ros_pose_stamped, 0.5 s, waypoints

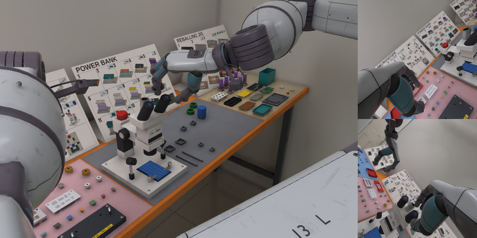R 654 100 286, 53 -3 -85, 75 47 46, 37, tips 21 29 153, 30 86 154, 6 87 154. L 726 419 224, 0 0 -100, -94 33 0, 42, tips 21 -27 153, 30 -89 155, 6 -89 154. Base. Camera 129 645 608, 59 -66 -47, -75 -66 -2
right_pose: {position: {x: 0.6542, y: 0.0998, z: 0.2856}, orientation: {x: 0.496, y: 0.823, z: 0.132, w: 0.244}}
right_gripper: {position: 0.0366}
right_thumb: {thumb_x: 0.0214, thumb_y: 0.0293, thumb_z: 0.1527}
right_index: {index_x: 0.0297, index_y: 0.0861, index_z: 0.1543}
right_middle: {middle_x: 0.0059, middle_y: 0.0865, middle_z: 0.1544}
left_pose: {position: {x: 0.7259, y: 0.4193, z: 0.2243}, orientation: {x: 0.578, y: -0.816, z: 0.000, w: 0.000}}
left_gripper: {position: 0.0417}
left_thumb: {thumb_x: 0.0211, thumb_y: -0.0268, thumb_z: 0.1530}
left_index: {index_x: 0.0301, index_y: -0.0889, index_z: 0.1546}
left_middle: {middle_x: 0.0060, middle_y: -0.0889, middle_z: 0.1543}
base: {forward: 0.0000, left: 0.0000, turn_left: 0.000}

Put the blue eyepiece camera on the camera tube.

right_pose: {position: {x: 0.7301, y: -0.0699, z: 0.3043}, orientation: {x: 0.605, y: 0.782, z: 0.070, w: 0.135}}
right_gripper: {position: 0.0466}
right_thumb: {thumb_x: 0.0214, thumb_y: 0.0243, thumb_z: 0.1527}
right_index: {index_x: 0.0297, index_y: 0.0911, index_z: 0.1543}
right_middle: {middle_x: 0.0059, middle_y: 0.0916, middle_z: 0.1544}
left_pose: {position: {x: 0.7256, y: 0.4189, z: 0.2245}, orientation: {x: 0.578, y: -0.816, z: -0.001, w: 0.001}}
left_gripper: {position: 0.0419}
left_thumb: {thumb_x: 0.0210, thumb_y: -0.0270, thumb_z: 0.1530}
base: {forward: -0.0001, left: 0.0000, turn_left: 0.000}
